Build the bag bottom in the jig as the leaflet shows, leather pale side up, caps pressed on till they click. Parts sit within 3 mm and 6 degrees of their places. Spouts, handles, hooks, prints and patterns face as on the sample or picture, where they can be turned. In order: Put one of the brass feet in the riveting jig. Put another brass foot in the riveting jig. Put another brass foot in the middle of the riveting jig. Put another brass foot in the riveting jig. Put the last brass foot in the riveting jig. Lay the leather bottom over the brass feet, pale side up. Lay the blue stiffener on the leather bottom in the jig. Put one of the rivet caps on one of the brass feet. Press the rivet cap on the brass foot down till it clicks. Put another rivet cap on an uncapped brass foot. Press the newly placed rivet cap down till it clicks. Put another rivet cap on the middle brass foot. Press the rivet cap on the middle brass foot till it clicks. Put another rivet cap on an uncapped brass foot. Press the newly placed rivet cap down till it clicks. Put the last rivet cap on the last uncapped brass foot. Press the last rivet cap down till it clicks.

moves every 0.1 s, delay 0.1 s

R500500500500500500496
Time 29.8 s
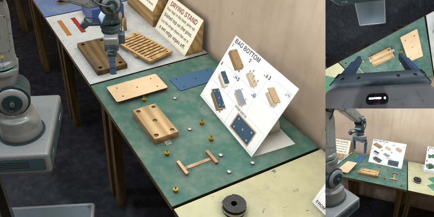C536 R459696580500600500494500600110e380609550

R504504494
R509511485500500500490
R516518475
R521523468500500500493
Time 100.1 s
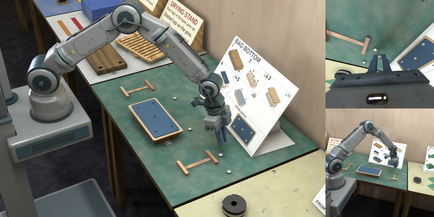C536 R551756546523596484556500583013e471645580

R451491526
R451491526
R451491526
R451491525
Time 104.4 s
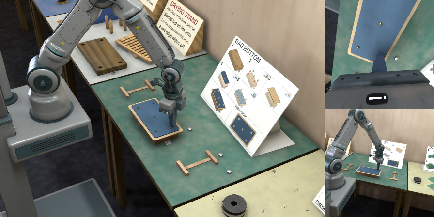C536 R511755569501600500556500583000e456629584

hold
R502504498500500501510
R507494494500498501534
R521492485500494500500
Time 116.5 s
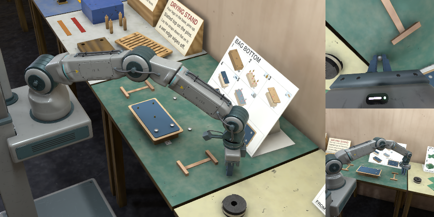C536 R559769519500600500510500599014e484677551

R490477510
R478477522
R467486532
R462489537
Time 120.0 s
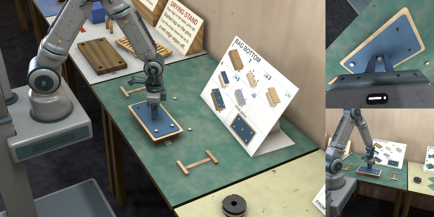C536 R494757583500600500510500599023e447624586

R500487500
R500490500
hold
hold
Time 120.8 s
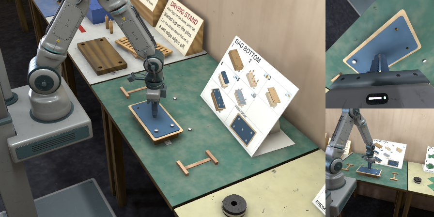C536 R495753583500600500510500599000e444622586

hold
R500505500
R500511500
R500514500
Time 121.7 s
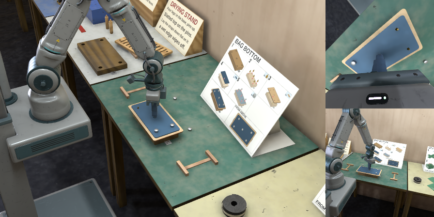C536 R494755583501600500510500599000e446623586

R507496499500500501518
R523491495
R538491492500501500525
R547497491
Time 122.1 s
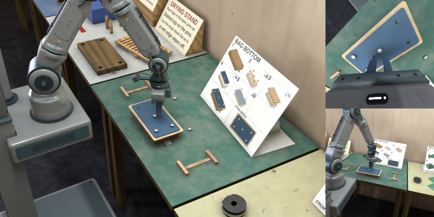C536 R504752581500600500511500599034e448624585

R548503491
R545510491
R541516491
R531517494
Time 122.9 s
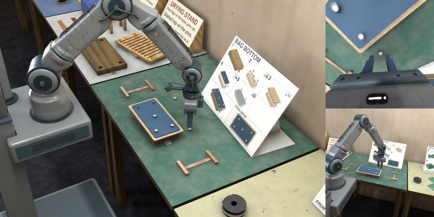C536 R528760576499600500511500599034e466639583

hold
R500500500
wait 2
R500509502500500500497
R500517503500499500491
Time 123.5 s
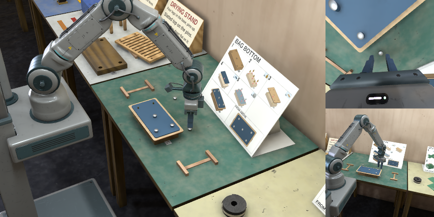C536 R529760576500600500511500599033e467640583

R500520502
R500517500
R500510500
hold
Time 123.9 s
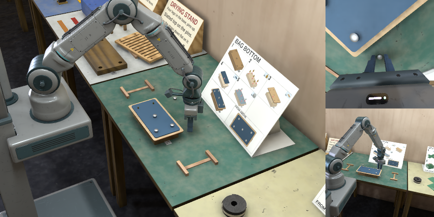C536 R529768577500600500510500599025e470643583

hold
R499500500500500500475
hold
R500500500
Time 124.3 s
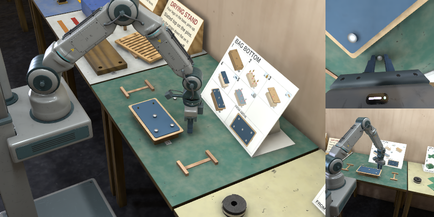C536 R529769577500600500510500599014e470644583

hold
hold
hold
R498489501
R494478504
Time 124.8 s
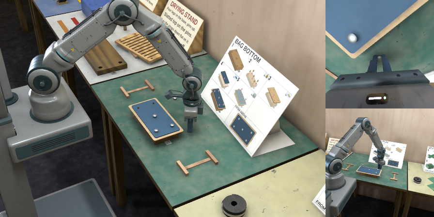C536 R528768577499600500510500599014e470644583

R484472512
R474473520
R468477526
R465483528500500500500
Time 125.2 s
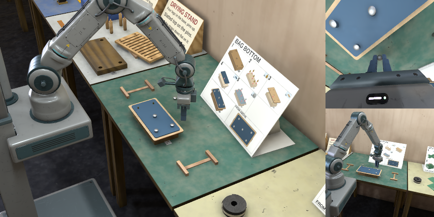C536 R519756585500600500510500599014e458632587

R464488529
R463490529
R463491529
R465492527
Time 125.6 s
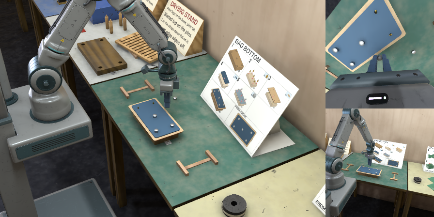C536 R503751598500600500510500599014e446624593

R473494521
R483496514
R491498507
R496499503
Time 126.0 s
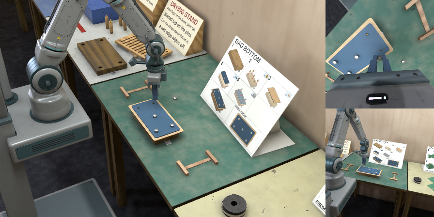C536 R495749605500600500510500599014e440621595

hold
R500499501
hold
R500500500
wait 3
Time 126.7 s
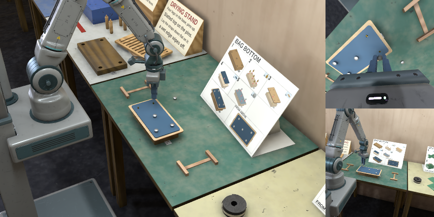C536 R494749605500600500510500599014e439621595

R498507500
R496514501
R497516501
R498513501
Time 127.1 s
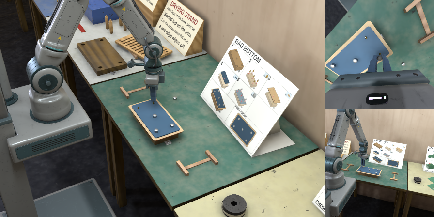C536 R493753605500600500510500599014e442622596

R499510500
R500509500500500500510
R500505500500500500509
R500502500
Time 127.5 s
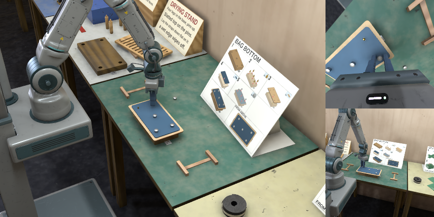C536 R493757605500600500510500599023e445624597

hold
R500499500
R500492500
R500487500
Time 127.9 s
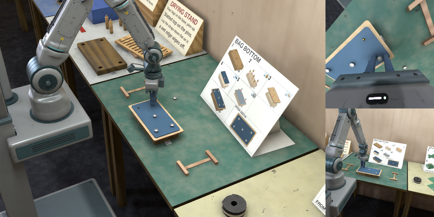C536 R493756605500600500510500599023e444623597

R500490500
R500496500
hold
hold
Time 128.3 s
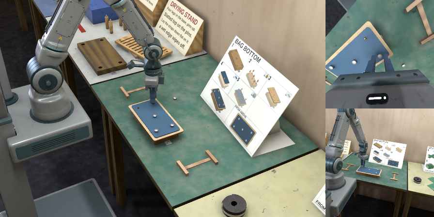C536 R493753605500600500510500599023e442622596

R500500500500500500477
hold
hold
hold
R500501500
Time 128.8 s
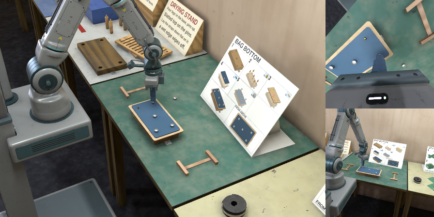C536 R493753605500600500510500599000e442622596

R500506500
R500511500
R500513500
R499516500
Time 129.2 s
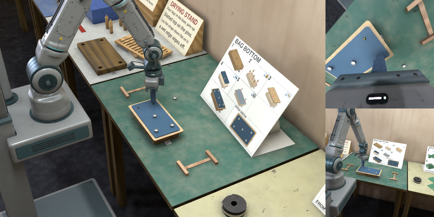C536 R493755605500600500510500599000e443623597

R499517500
hold
hold
R500506500
R503497503499500501531
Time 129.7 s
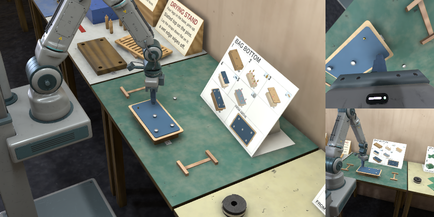C536 R493755606500600500510500599000e443623597

R514494514
R524494525500500500525
R530502530
R531509530
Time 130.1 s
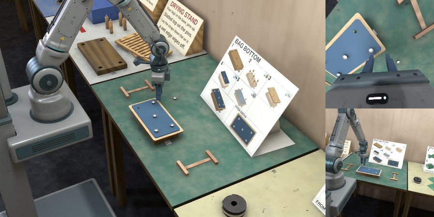C536 R502754615500600499510501599034e447627602

R531513530
R528514528
R521512521
R514507514
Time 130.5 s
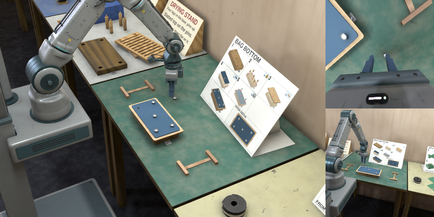C536 R514759626499600499510501599034e456636609

R508503507
R504502503
R501501501
hold
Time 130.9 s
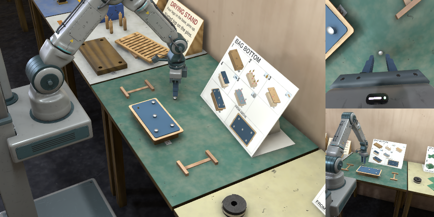C536 R516760628500600500510500599034e457638610

R500500500
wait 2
R499509501500500500497
R498517502500500500491
R498519502
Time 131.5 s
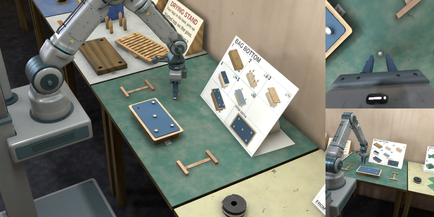C536 R516763628500600500510500599025e458638610

R499516501
R499510500
hold
R500500500
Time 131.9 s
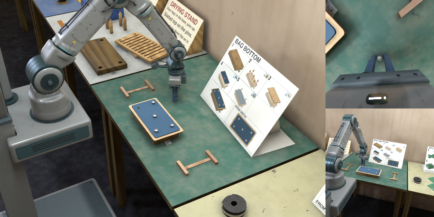C536 R515769629500600500510500599025e461642612

R500500500500501500475
hold
hold
hold
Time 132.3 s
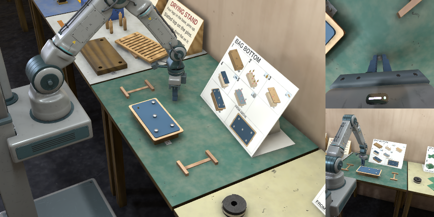C536 R515769629500600500511500599014e461642612

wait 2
R497489497
R493477493
R482473485
R472475476
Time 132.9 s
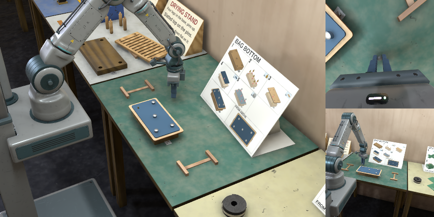C536 R513762627500600500511500599014e458638611

R466478471
R464481470
R463485469
R463488468
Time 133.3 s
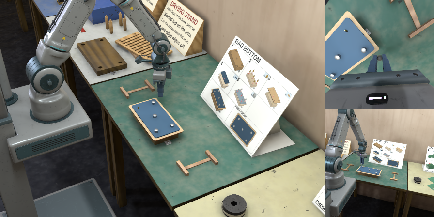C536 R496753613500600500511500599014e443624600

R462491468
R464493470
R472495477
R481497484
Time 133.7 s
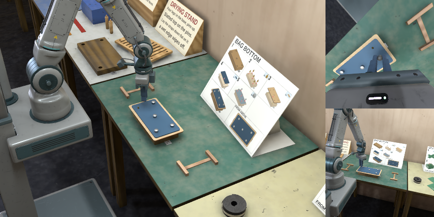C536 R481749600500600500511500599014e432617592

R490499491
R496499496
hold
hold
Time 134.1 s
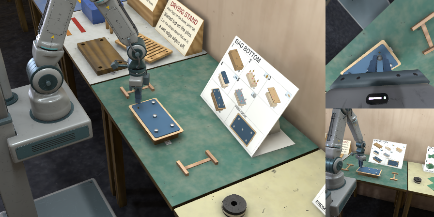C536 R478749598500600499511501599014e430616591

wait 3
R499508500
R498515500
R498515500
R499512500
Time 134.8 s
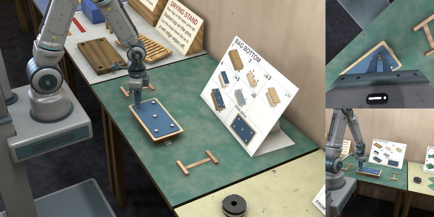C536 R478753598500600499511501599014e434618592

R500510499
R501509499501500500510
R500505500501500500509
hold
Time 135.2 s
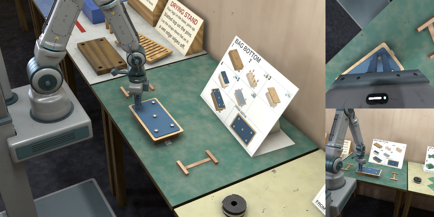C536 R478757598500600500511500599016e438619593

hold
R500499500
R500493500
R500487500
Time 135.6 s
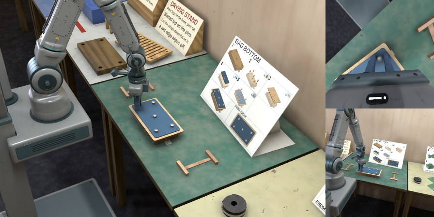C536 R478757598500600500511500599023e437619592

R500490500
R501496500
hold
hold
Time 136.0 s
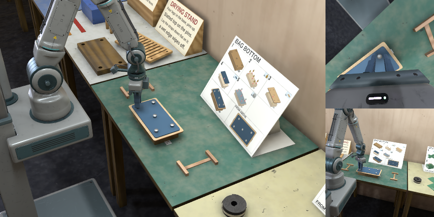C536 R478753598500600500511500599023e434618592

R499500500500500500477
hold
R500500500
hold
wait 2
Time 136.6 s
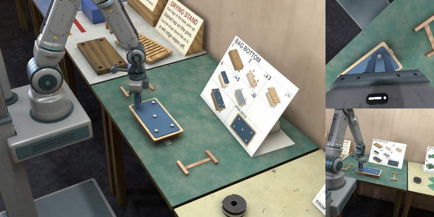C536 R478753598500600500511500599000e434618592

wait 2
R500501500
R500506500
R500511500
R500513500
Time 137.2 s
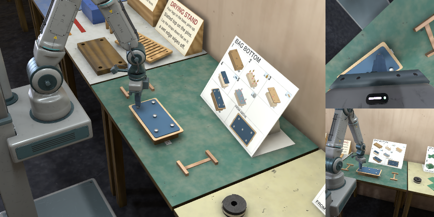C536 R478755598500600500511500599000e436618592

R500516500
R499517500
hold
hold
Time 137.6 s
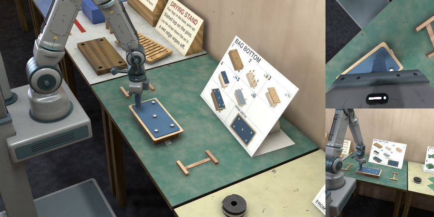C536 R478755598501600501511499599000e436618592

R499504500
R500490500499500501512
R502472501
R503456501500500499532
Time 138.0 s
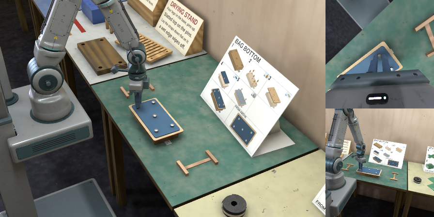C536 R478752598500600500511500599012e434618592

R506451503
R509452504500500500518
R508461504
R506473503
